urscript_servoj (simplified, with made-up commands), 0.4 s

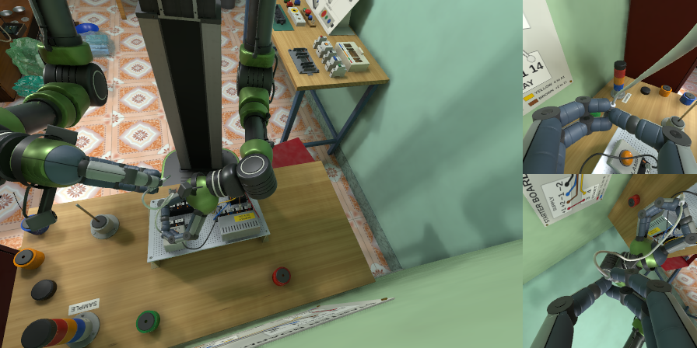R joints -1 15 110 86 -74 148, 542 10 450, -4 86 -51, -44 -48 -76, 0, tips 0 -6 144, 12 9 146, -12 0 143. L joints -4 4 98 68 -92 25, 571 -3 264, 61 -67 -41, -76 -64 -9, 0, tips 0 7 129, 12 -8 132, -12 -4 129. Torso joints 738. Base. Camera 733 119 801, -49 16 -86, 9 99 13
right: servoj([-0.0127, 0.2618, 1.9146, 1.4985, -1.2960, 2.5766])
right: rq_move(255)
right: set_thumb([0.000, -0.006, 0.144])
right: set_index([0.012, 0.009, 0.146])
right: set_middle([-0.012, 0.000, 0.143])
left: servoj([-0.0700, 0.0684, 1.7149, 1.1873, -1.6034, 0.4310])
left: rq_move(255)
left: set_thumb([0.000, 0.007, 0.129])
left: set_index([0.012, -0.008, 0.132])
left: set_middle([-0.012, -0.004, 0.129])
set_torso([0.738])
set_base([0.000, 0.000, 0.0000])

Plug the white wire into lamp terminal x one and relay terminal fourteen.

right: set_thumb([0.000, 0.006, 0.139])
right: set_index([0.012, -0.009, 0.138])
right: set_middle([-0.012, -0.006, 0.140])
left: servoj([-0.0697, 0.0680, 1.7150, 1.1874, -1.6032, 0.4301])
left: rq_move(254)
left: set_thumb([0.000, 0.009, 0.129])
left: set_index([0.012, -0.010, 0.132])
left: set_middle([-0.012, -0.006, 0.129])
set_base([0.000, 0.000, 0.0001])
